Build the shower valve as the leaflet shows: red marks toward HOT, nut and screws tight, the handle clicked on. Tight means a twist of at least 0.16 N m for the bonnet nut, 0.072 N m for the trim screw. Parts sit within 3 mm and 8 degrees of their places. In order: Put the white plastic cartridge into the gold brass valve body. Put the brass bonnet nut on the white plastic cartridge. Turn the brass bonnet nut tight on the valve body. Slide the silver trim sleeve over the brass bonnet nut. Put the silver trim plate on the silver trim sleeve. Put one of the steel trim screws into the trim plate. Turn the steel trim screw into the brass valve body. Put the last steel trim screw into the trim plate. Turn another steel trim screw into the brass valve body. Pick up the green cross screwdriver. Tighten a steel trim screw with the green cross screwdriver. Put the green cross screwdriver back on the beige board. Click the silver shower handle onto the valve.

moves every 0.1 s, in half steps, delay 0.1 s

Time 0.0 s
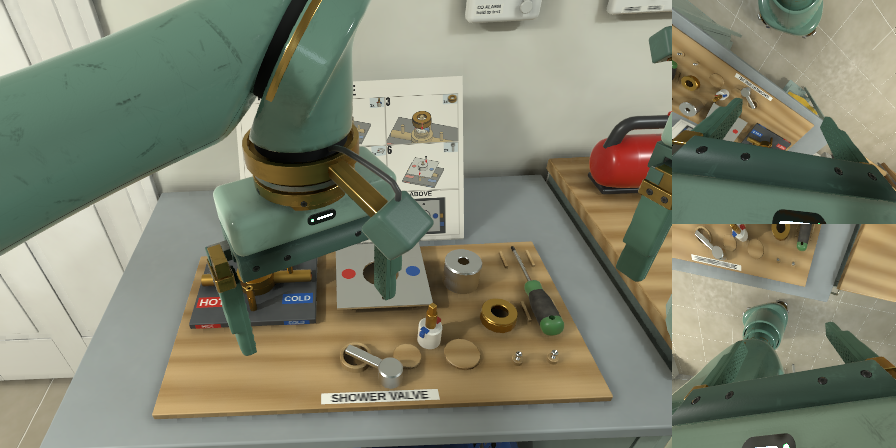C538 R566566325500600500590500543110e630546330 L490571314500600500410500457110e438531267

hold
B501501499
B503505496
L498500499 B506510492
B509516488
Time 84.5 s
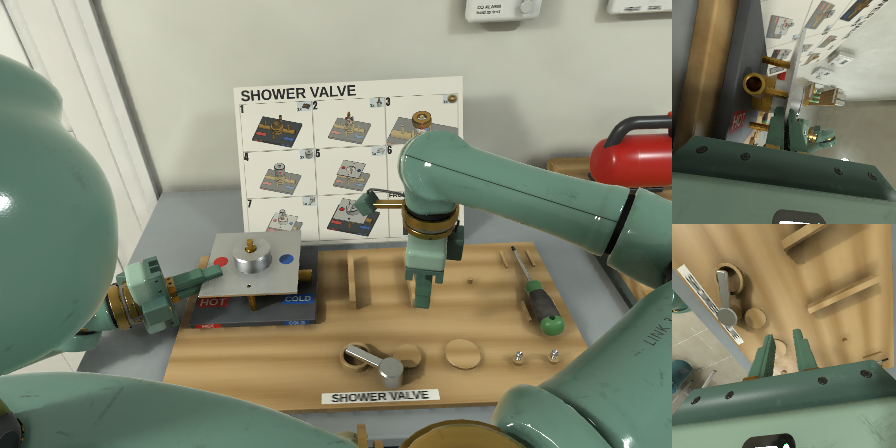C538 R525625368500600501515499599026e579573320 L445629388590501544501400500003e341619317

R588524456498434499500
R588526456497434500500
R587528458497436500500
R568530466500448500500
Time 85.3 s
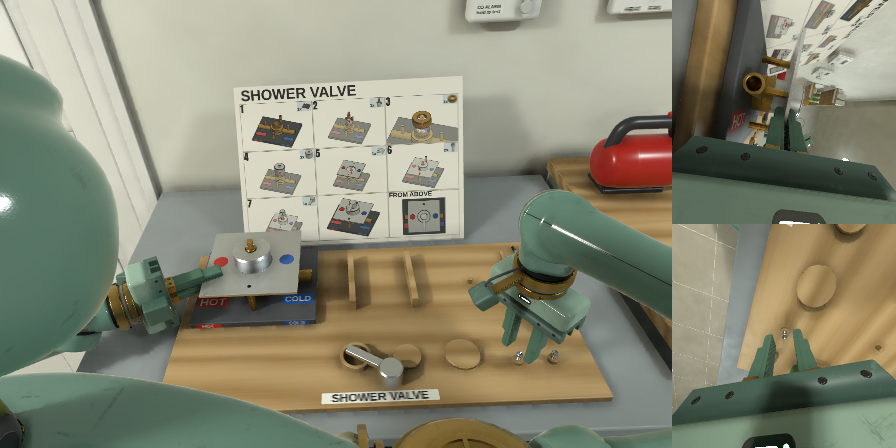C538 R555636354500600500442500582026e590578291 L445629387590501544501400500003e341619317

hold
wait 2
R497498500
hold
hold
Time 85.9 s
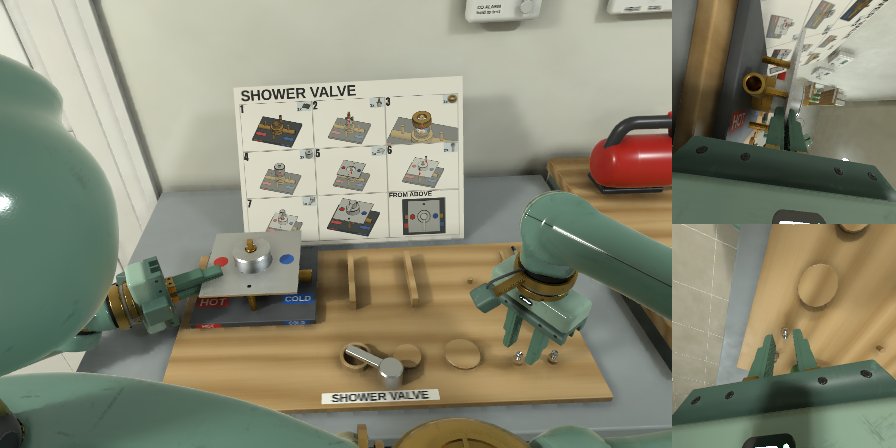C538 R554636354500600500442500582026e590578291 L445629387590501544501400500003e341619317

hold
R503514502
R505526504
R504520501
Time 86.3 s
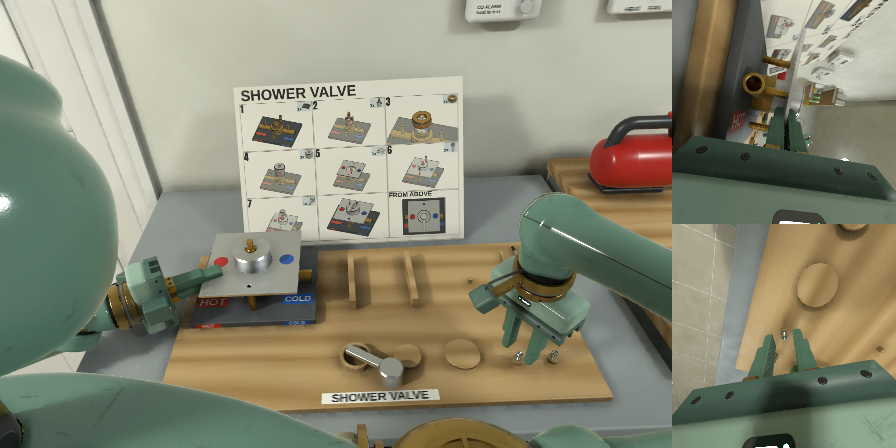C538 R555638354500600500442500582026e590578291 L445629387590501544501400500003e341619317

R503506500
hold
hold
R500498500500500500474
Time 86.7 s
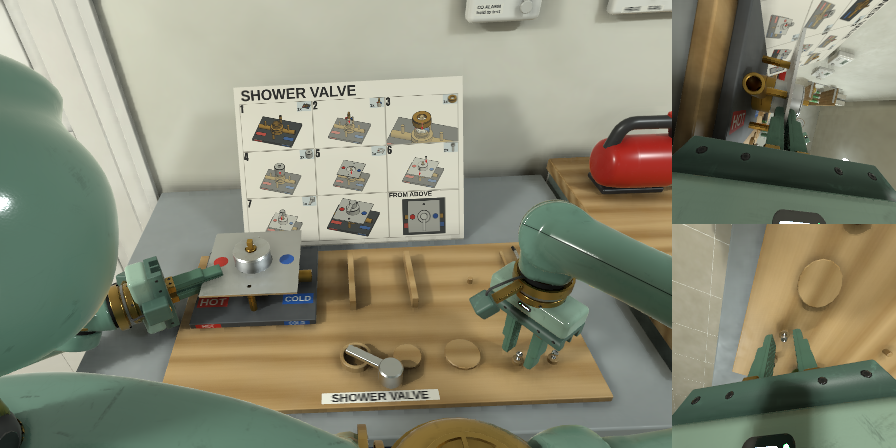C538 R555640355500600500442500582026e590578291 L445629388590501544501400500003e341619317

hold
hold
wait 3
R498492499
R498486499
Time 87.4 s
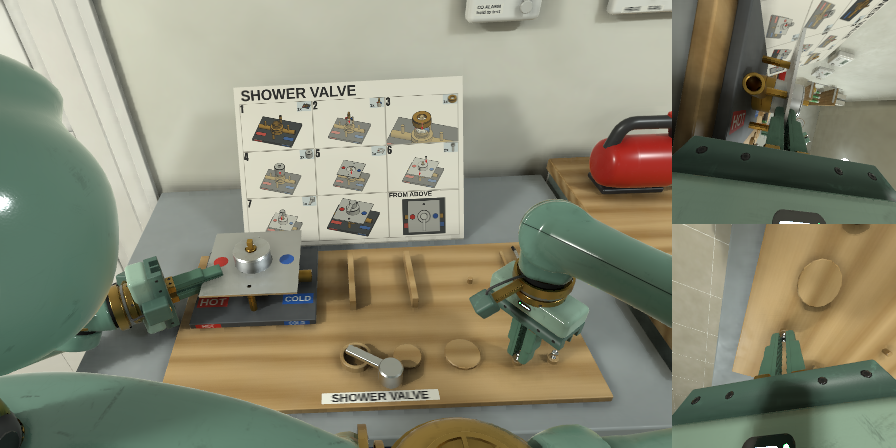C538 R555640355500600500442500582008e590578291 L445629388590501544501400500003e341619317

R500482500
R497478500500498500500
R488468506500496500500
R471460515498490499500
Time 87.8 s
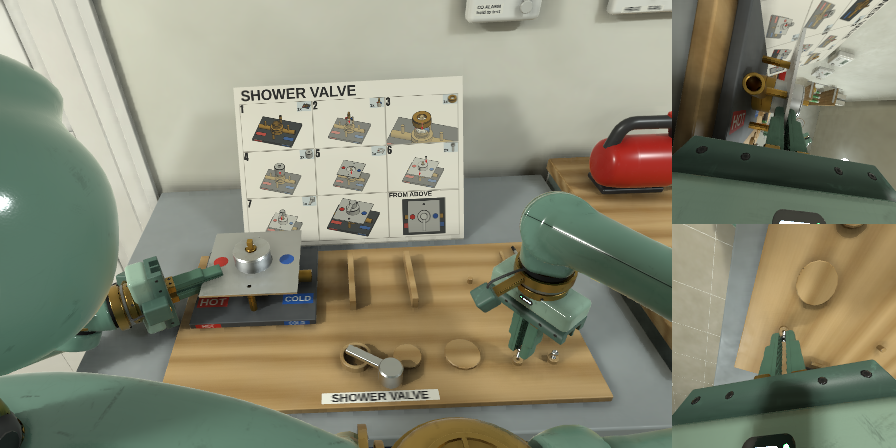C538 R555637355500600500442500581008e590578291 L445629388590501544501400500003e341619317

R444460531498476499500
R422466544500464500500
R411478548500458500500e468494589
R407482550500458500500
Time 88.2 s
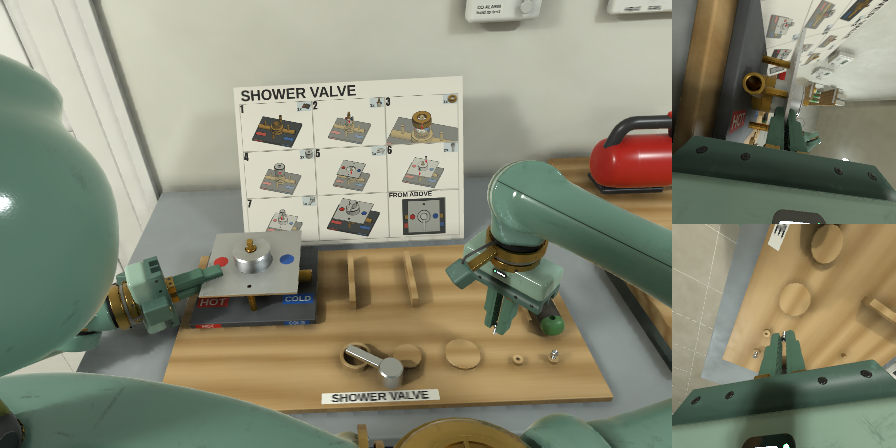C538 R544629360501600500430501571008e587578302 L445629387590501544501400500003e341619317

R409484551500458500500
R407486553502456501500
R406486551502456501500
R407486550502458501500
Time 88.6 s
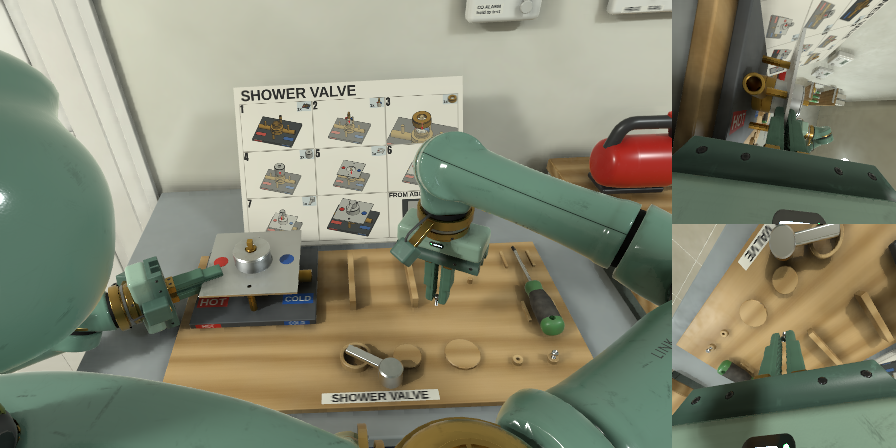C538 R525625371501600499411501546008e577577322 L445629388590501544501400500003e342619316

R407486550502458501500
R406486551502456501500
R409486551502458501500
R409486551502458501500
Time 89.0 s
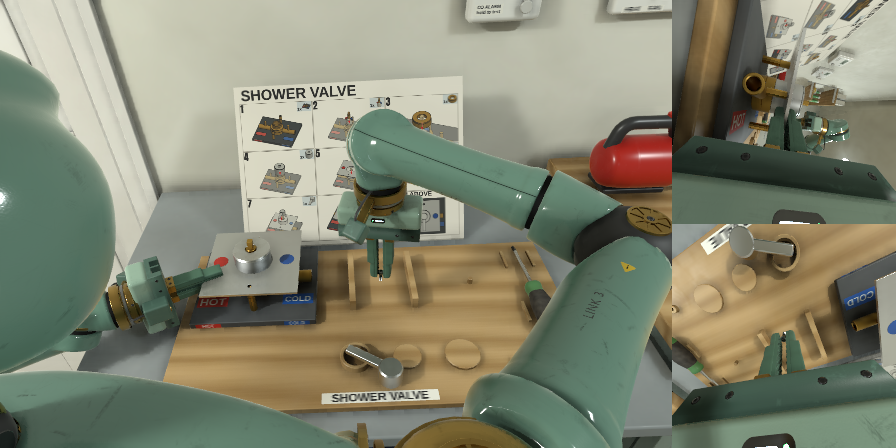C538 R505623382501600499401501516008e562577338 L445629388590501544501400500003e342619316

R410486550502458501500
R409486551502458501500
R409486551502458501500
R409486551502456501500
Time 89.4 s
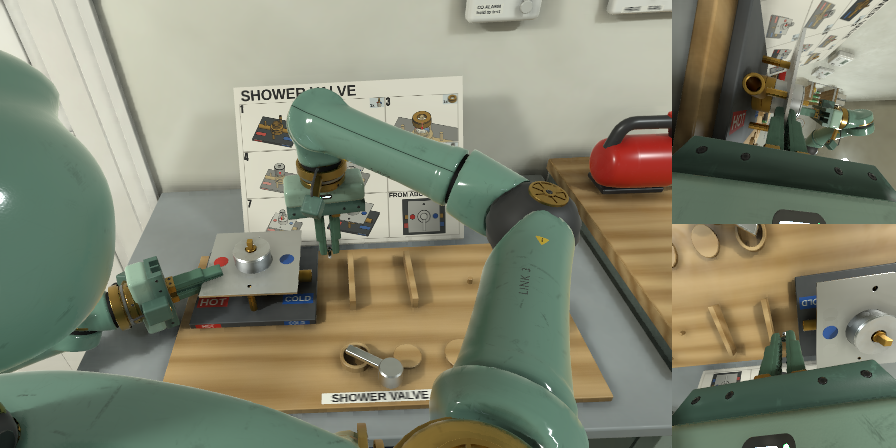C538 R486620393501600499401501485008e542577349 L445629388590501544501400500003e342619316

R407486553503456500500
R410490552503458500500
R418500546503462500500
R434512538502468501500
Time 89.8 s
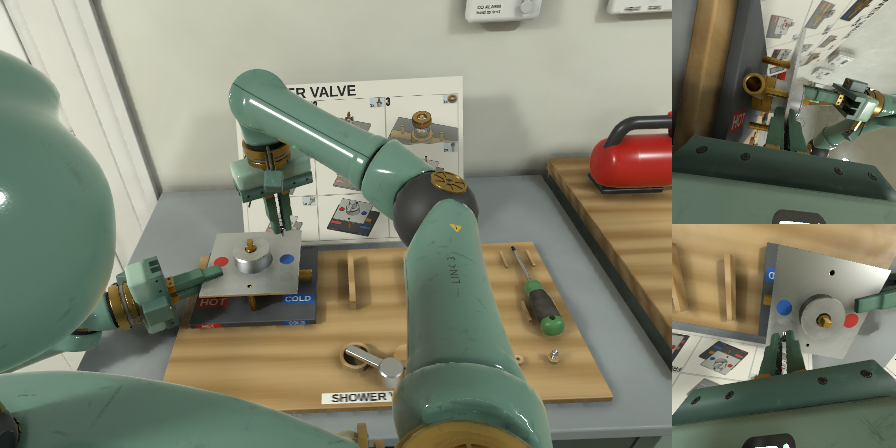C538 R466617403501600499411501455008e517577355 L445629388590501544501400500003e342619316

R456520525502480501500
R480524513
hold
R502506501
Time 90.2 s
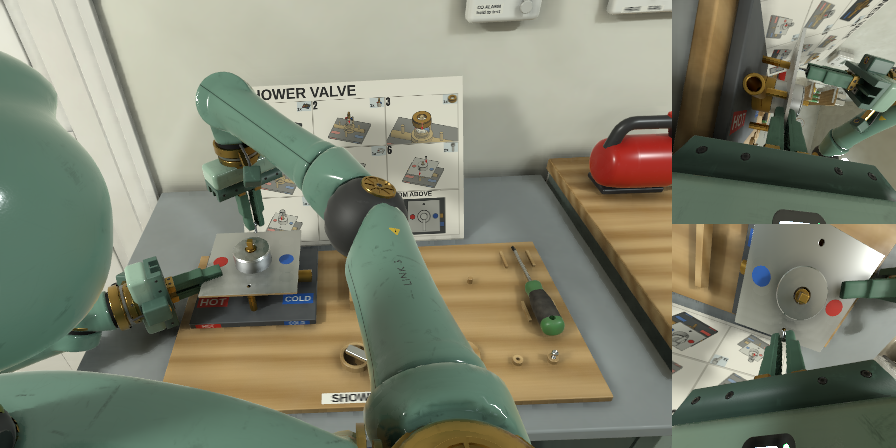C538 R456621409501600500419501442008e502578354 L445629388590501544501400500003e342619316

hold
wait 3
R501498498
R503498500
hold
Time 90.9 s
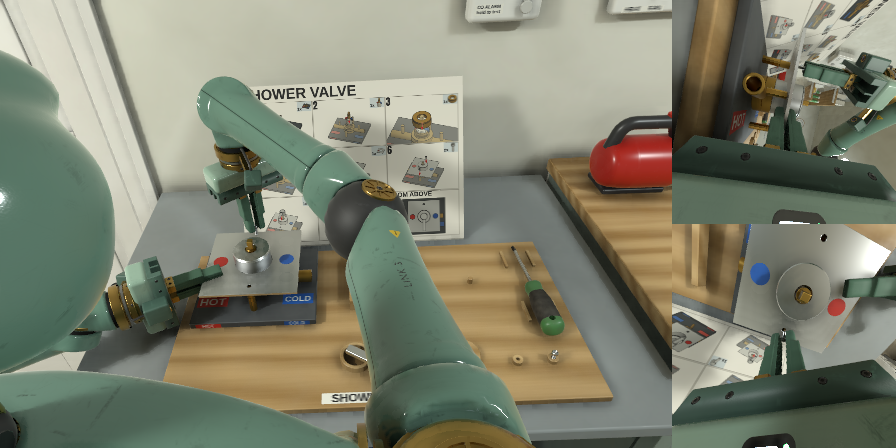C538 R456622409501600500419501442008e502579354 L445629388590501544501400500003e342619316

R501498498
hold
hold
R500500497
R500504497502500501500
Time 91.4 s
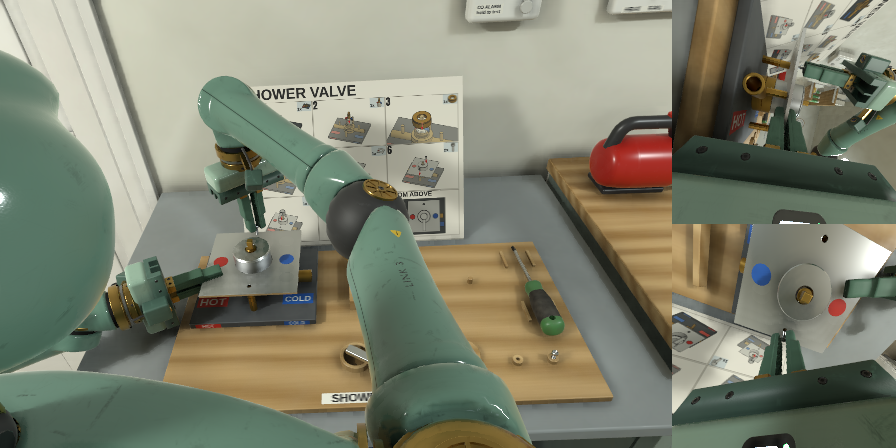C538 R457622409501600500418501442008e502579354 L445629388590501544501400500003e342619316

R500506497
R500508497
R500510497
R501510498
